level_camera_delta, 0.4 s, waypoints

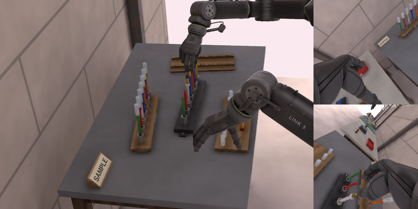R 41 924 1578, -12 99 -4, -43 -9 -90, 22, tips 12 22 105, 20 57 105, 5 57 105, -9 34 55, -18 33 48. L 79 812 1006, 0 100 0, 97 0 -22, 81, tips 13 10 103, 18 -89 104, 3 -90 105, -11 -90 102, -24 -88 86. Base. Camera 1929, -5 56 83, 100 9 0

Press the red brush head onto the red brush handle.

R609569414502519489500t500500500i500501500m500500500r500501499l501500502 L500500500500500500500 B500500500
